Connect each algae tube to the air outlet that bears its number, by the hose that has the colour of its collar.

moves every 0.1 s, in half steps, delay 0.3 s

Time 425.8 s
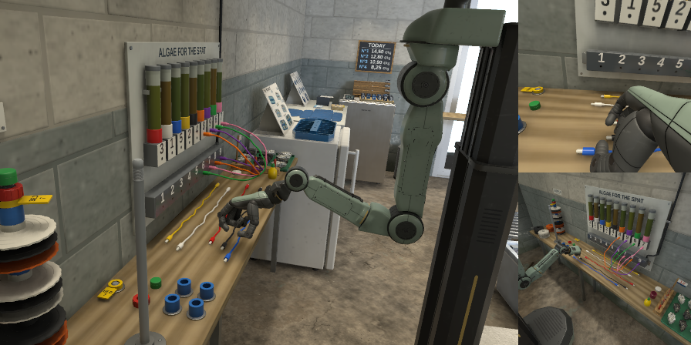C519 R489647530469586459414493550017t522531629i523582630m508552589r486549580e617623527

hold
hold
R500516498500502500500t500501500i500499501
R501532494500506500500t500504500i501496501
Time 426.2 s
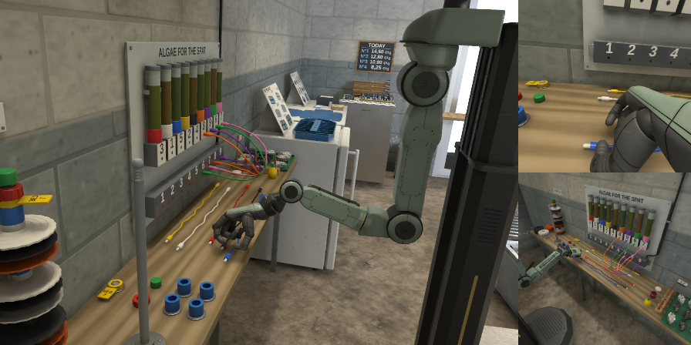C519 R487652529469585458413493549017t522531629i523582630m508552589r486549580e616623527

R502538492500506500500i501495500
R499534494500506500500t500504500i501494500
R499526496i500495500
R500518498i500495500
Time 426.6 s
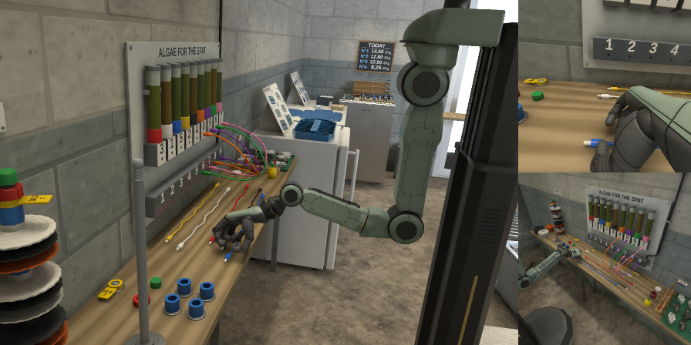C519 R487655529468585459414493551015t522532629i523581631m508552589r486549580e617623527

R500510500t500502500i501495500
R502508500t500503500i501495500
Rt499503500i501495500
Rt499503500i500498500
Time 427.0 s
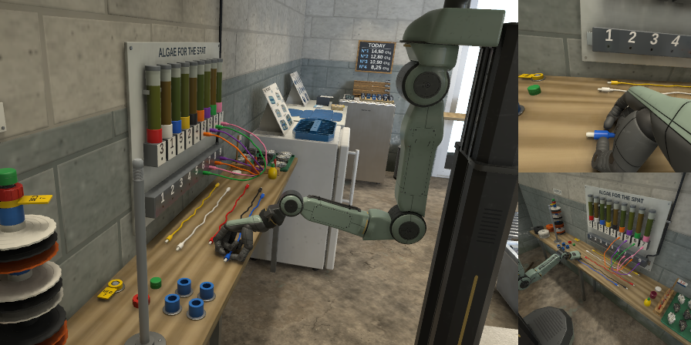C519 R487661528467585460416493553007t523536628i524573631m508552589r486549580e618623527

Rt499502499i500496498r500500499
Rt499507497i501492496m500500497r500500496
Rt500510495i502489494m500500496
Rm500500496r500500496
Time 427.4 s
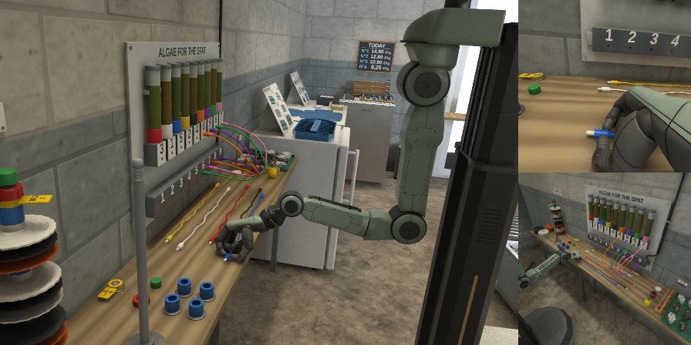C519 R487661528467585460416493553004t524538629i525569631m508552589r486549580e618623527

Rt500510496m500500496r500500497
Ri502491496m500500496r500500497
Rm500500496r500501497
Rm500500496r500501497
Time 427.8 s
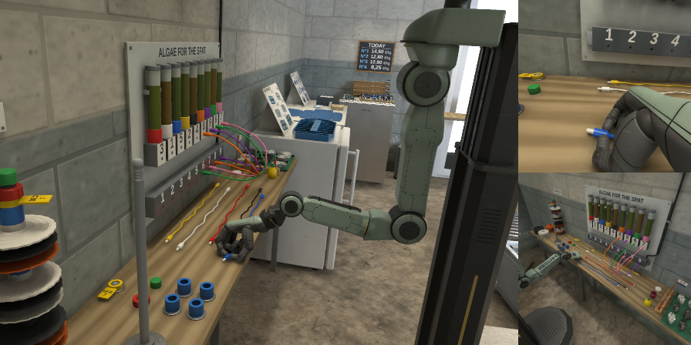C519 R487661528467585460416493553001t524539628i525567630m508552585r486549575e618623527

R500502500
R502484498m500500497r500501497
R503462496
R501446494500496502500t500507497i501494497m500501498r500501498
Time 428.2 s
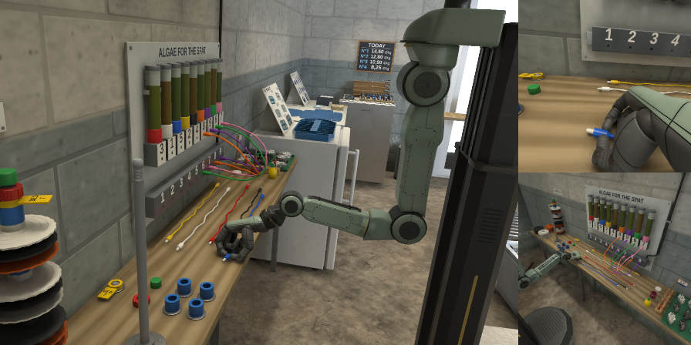C519 R487661528467585460416493553001t524539628i526567630m508552580r486550571e618623527

R498438491500494502500t500504498i500496498r500501498
R489426485497490504500m500501499
R478414477496486507500
R475406474496482509500t500506498
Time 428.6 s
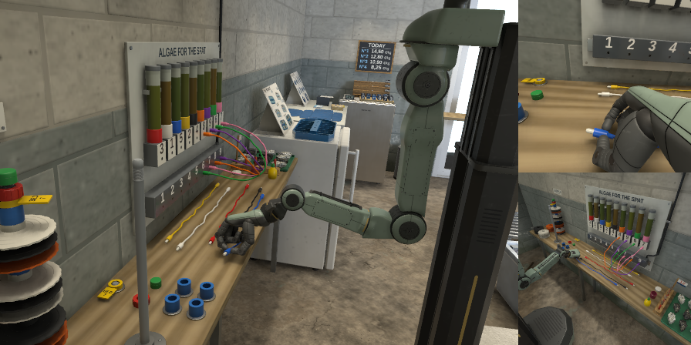C519 R487654527467585459415492552001t523539628i526567630m508553577r486551568e618623527

R475402474494482509500t500505498
R474400476494484509500t500506498
R474400478496486509500t500505498
R473400480496490507500
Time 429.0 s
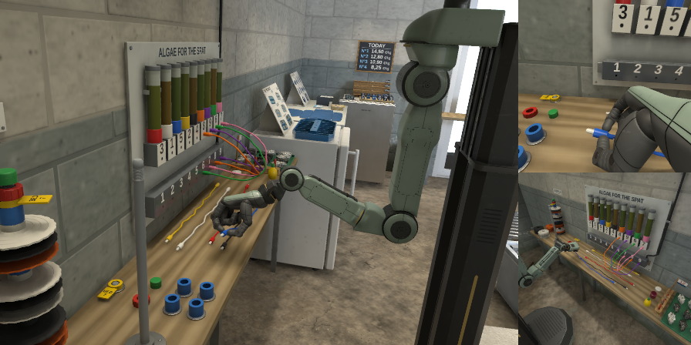C519 R484636523467583455411489544002t523539628i525567630m508554576r486551567e611623528

R473400482497492505500
R472400486497494505500
R472400488497498505500t501507497i501495497
R471398490497500505500t501508497i501494497
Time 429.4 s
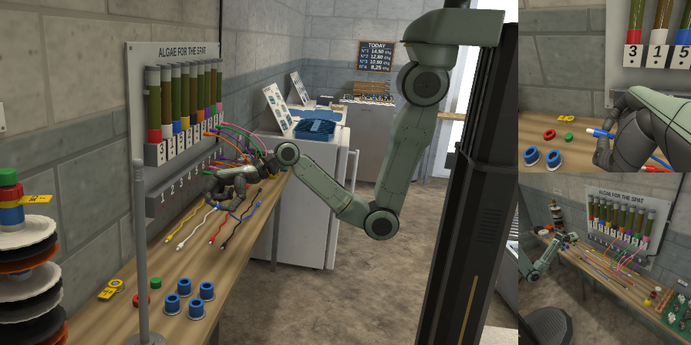C519 R478613518467579449408484536002t523539629i525567630m508554576r486551567e597622530

R473400492497500505500t501509496i501493496
R473400494497502505500i501492496
R473398494497504504500t501510495i502491495
R471398494497506504500t501509496i502492496
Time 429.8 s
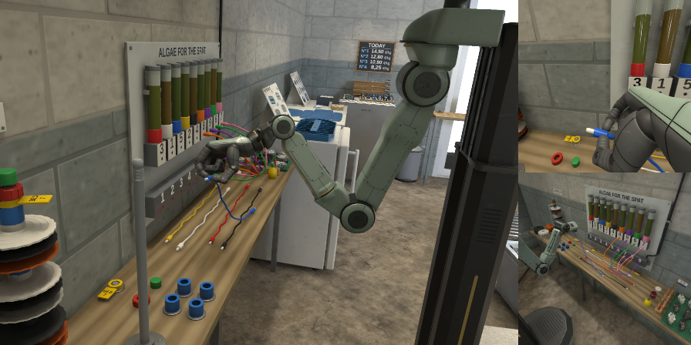C519 R471591515465577446408481534002t523539629i525567630m508554576r486551567e579618532

R471398494497506504500t501510495i502491495
R473400494499504504500
R473400494499504506500
R473398494497506505500t500508496i501492496
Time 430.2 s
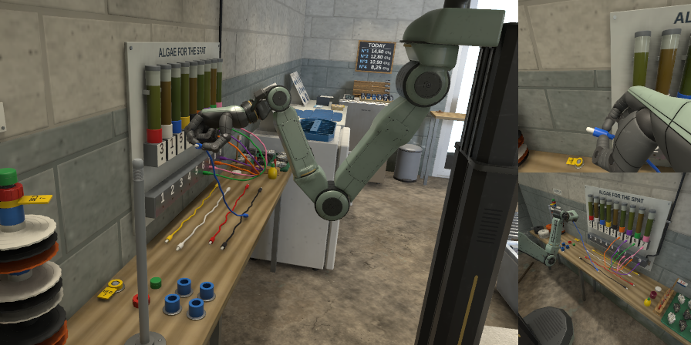C519 R465568513461574446409479537002t524539628i525567630m508554576r486551567e560609533

R472400496497508504500t499505498i500495498
R469400502499510504500t499504498i500496498
R469410510499516506500
R478456526498526508500
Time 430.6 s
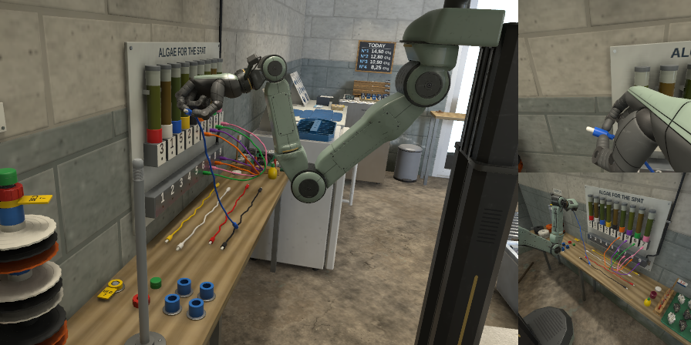C519 R458543512456571446412477542002t524539628i525567630m508554576r486551567e537591532

R488512540500532508500t500505498
R497558544503532507500t500506497i501495497
R505586544503530505500t500507497i501494497
R512600541504526503500t501508497i502493496
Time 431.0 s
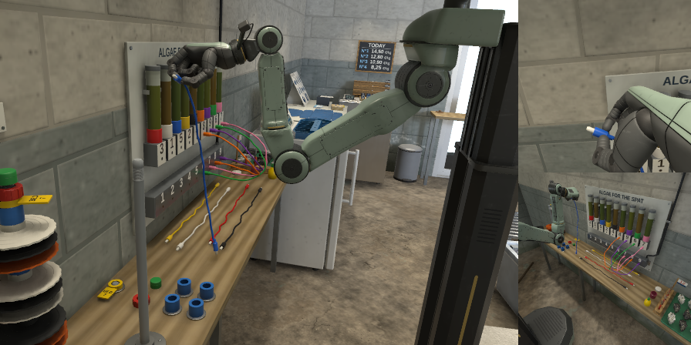C519 R452529515447569451419474552002t523539628i525567631m508554576r486551567e530583530

R514602542504524503500t501509496i502492495
R512600539504524503500t500508497i501493496
R512598539504524503500t500507497
R512596541504524501500t500508497
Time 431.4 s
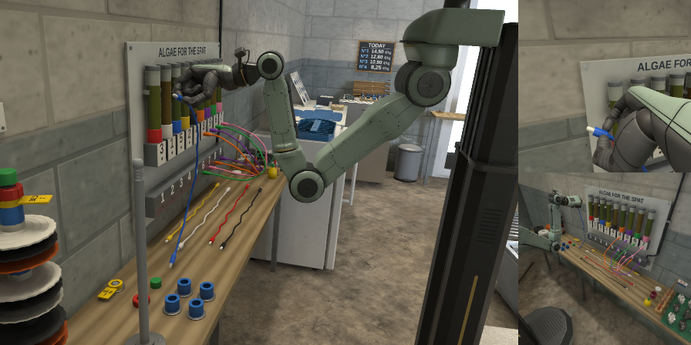C519 R452545525435568465433471568002t523539628i525567630m508554576r486551567e544597527

R513594546504524501500t500507497i501494497
R514590550504524499500t500506498
R515588556504524499500t500505498i501496498
R514582560507524497500i501495497
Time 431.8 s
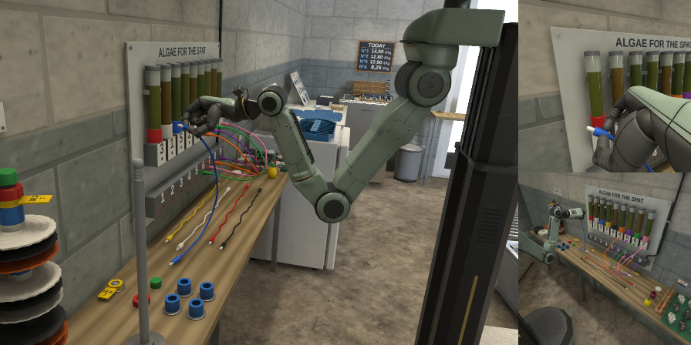C519 R454566535429568479446468578002t524539628i525567630m508554576r486551567e563611527

R513578564507524497500i501496498
R514574568507524495500i501494497
R515572573508522493500i501495498
R517566577509522494500i501494497
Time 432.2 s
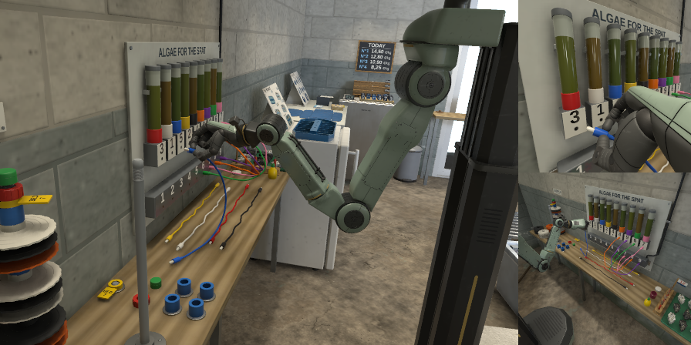C519 R458586548428569494461465585002t523539628i525567631m508554576r486551567e577617528

R516562581509522494500t501507497
R516556581510522492500t501508497i501493496
R517552583510522492500t501509496i502492495
R517552585510522490500t501510496i502491495
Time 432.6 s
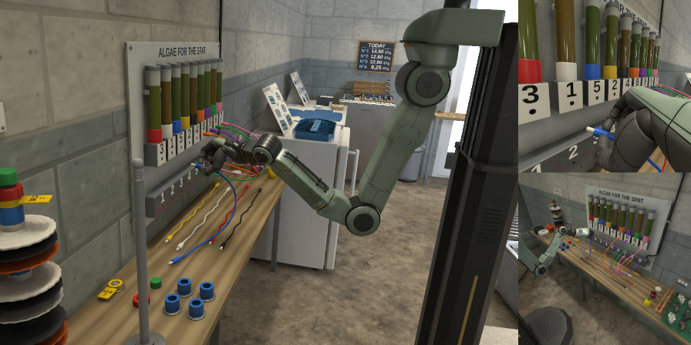C519 R461602565431571511474462589002t523539628i525567631m508554576r486551567e585620529

R515550587510524490500
R511548586510526492500
R506546581509528494500
R499538565507530495500
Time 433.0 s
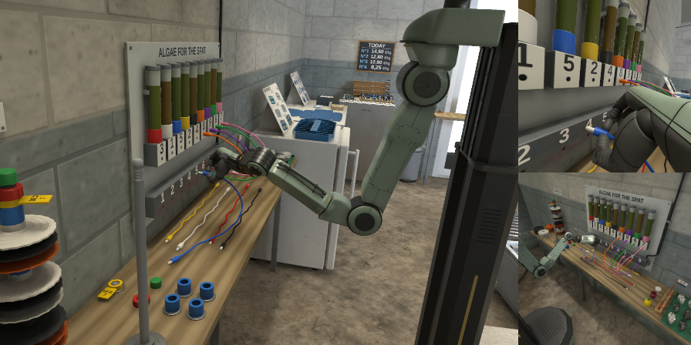C519 R465614584438574526486456589001t524540628i525567631m508554576r486551567e587620532

R495526546503528495500
R491516533503524496500
R490514527502522498500
R489512524500522498500t500508496i501492495
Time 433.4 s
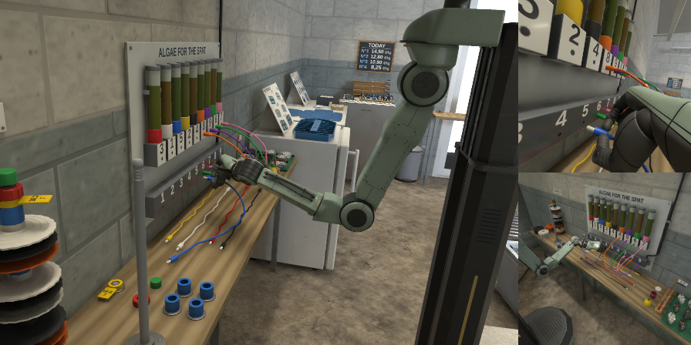C519 R467624602449575543501451587001t524540629i525567631m508554576r486551567e581618534

R487510522500522500500t500504498i501495497
R488510518500520500500
R489508514500516498500
R492502509500510500500t500504498i500496498
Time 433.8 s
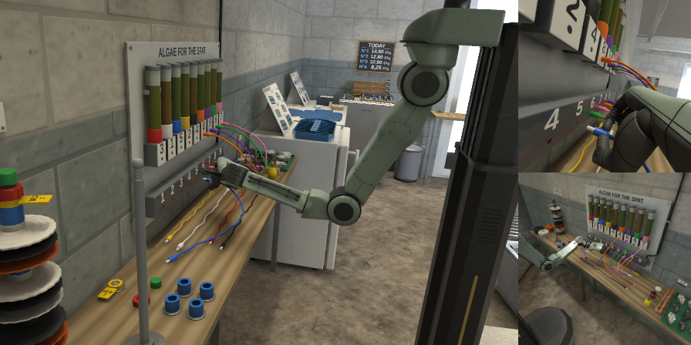C519 R465628609459575552516450585001t524540628i525567631m508554576r486551567e571614536

R497500504498506500500
hold
R500500500
hold
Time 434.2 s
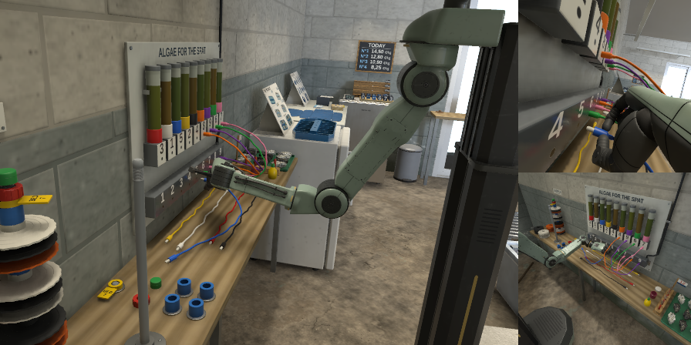C519 R463630613465575557527450582002t524539628i525567630m508554576r486551567e563610538

hold
R496498501499500496500
R491498502500498492500
R491498504498498491500
R491498502498498491500
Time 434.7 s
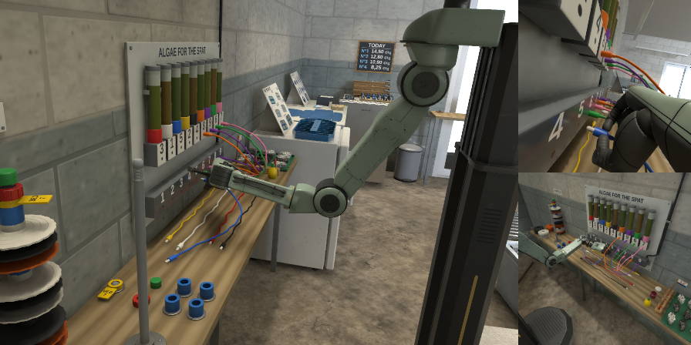C519 R463630613467576556527450583002t524539628i525567630m508554576r486551567e562610538

R487498503497498493500
R483498505499500494500
R483498505
R483500503
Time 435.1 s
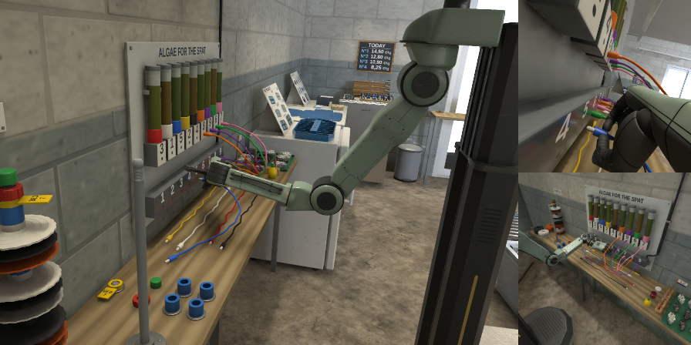C519 R461629613471578555522450584002t524539628i525567630m508554576r486551567e559608539

hold
Ri501495497
Rt501506498i501494497
Ri501493496
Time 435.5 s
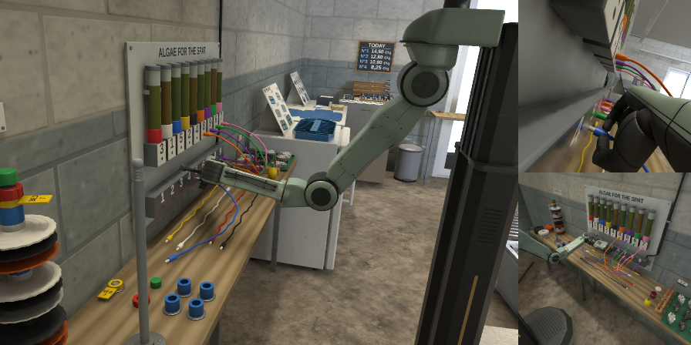C519 R458629614473579555521449584002t523539628i525567631m508554576r486551567e555605540

Rt501508497
R498498500t502509496i502491495
R504498499t502510496
R511500496
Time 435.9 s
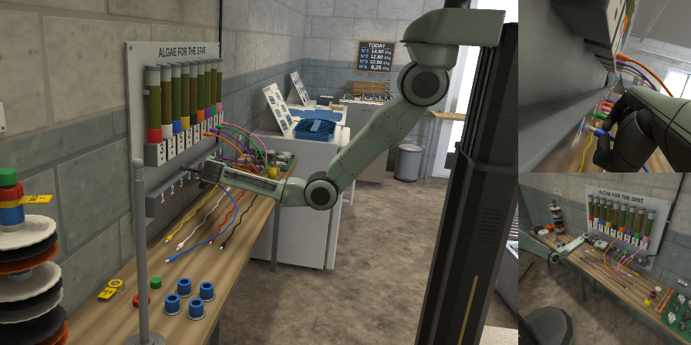C519 R458629614473579555521449584002t523539628i525567630m508554576r486551567e555605540

R515500497t501508497i501492496
R515500497t500504498i500495497
R513498499t500503499
R509500498i501496498
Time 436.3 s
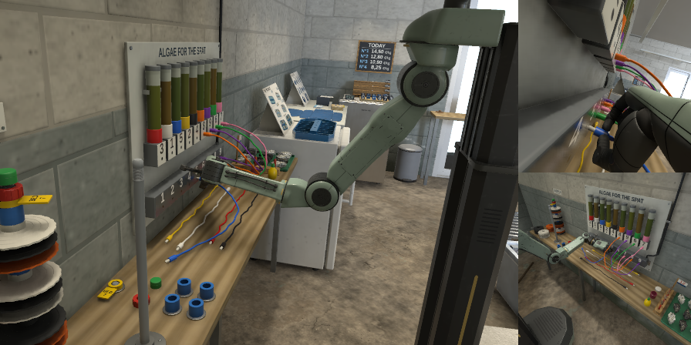C519 R460629614472579555521449584001t524540628i525567631m508554576r486551567e557607539

hold
hold
R498500500497500495500
R496498499496500491500
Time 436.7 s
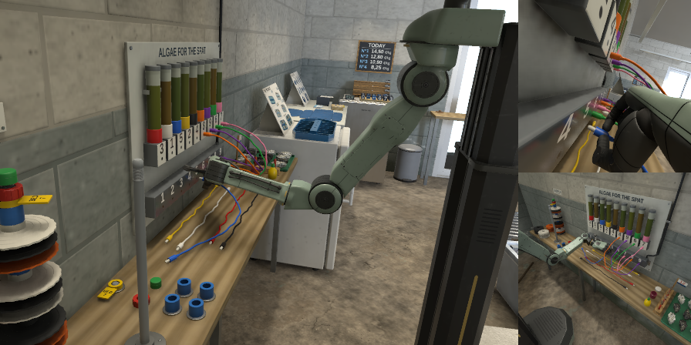C519 R462629613472579555521449584002t524539629i525567631m508554576r486551567e559608539

R496498501497502487500
R494498501497502487500
R488496500498502489500
R485498501498502491500
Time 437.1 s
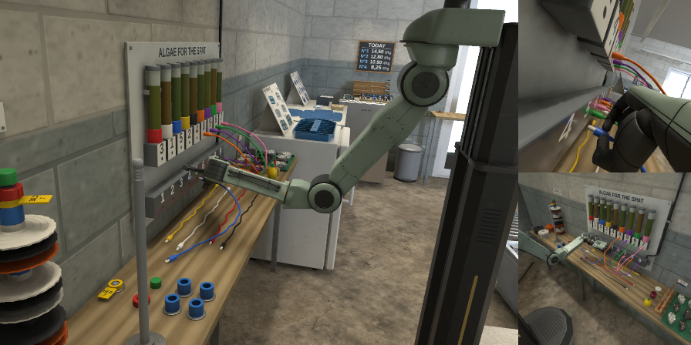C519 R462629613475581554520450584002t524539629i525567631m508554576r486551567e558607539

R483498503
R485500503
R491500502t501505498i501494497
Rt501507498i501493497
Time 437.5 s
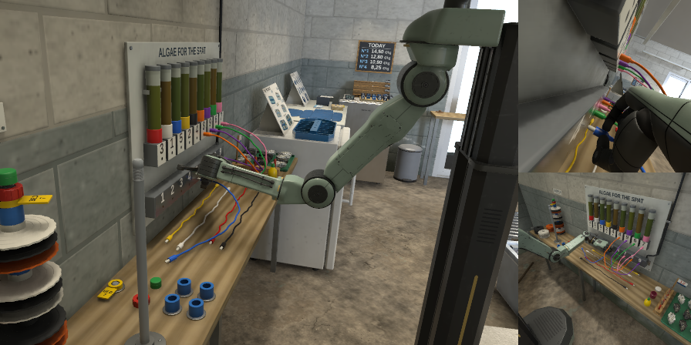C519 R459629613483584552517450585002t524539629i525567631m508554576r486551567e551603540

Rt502508497i501492496
Rt502509497
Rt502510496i502491495
R498500500t502511495i502490494
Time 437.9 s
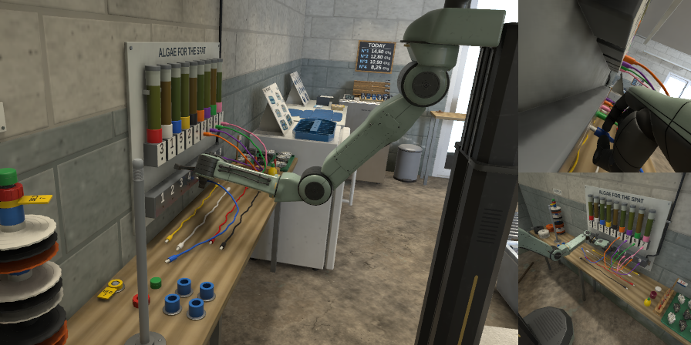C519 R458629614483584552517450585002t523539629i525567631m508554576r486551567e551602540

R504500499i502489494
R511500498
R515500497t502511495
R515498497t502508497i502493496
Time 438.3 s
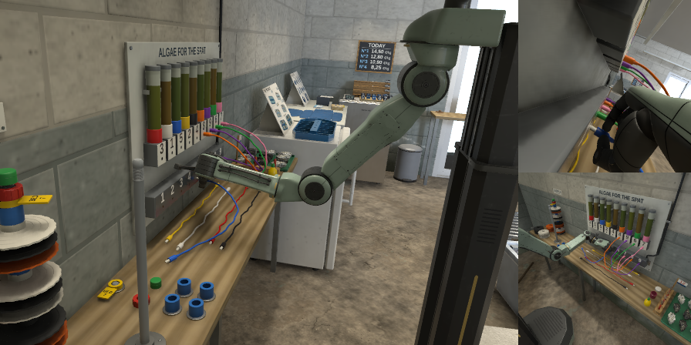C519 R458629614483584552517450585002t523539629i525567631m508554576r486551567e551602540

R511500496t501505498i501495497
R509500498
hold
hold
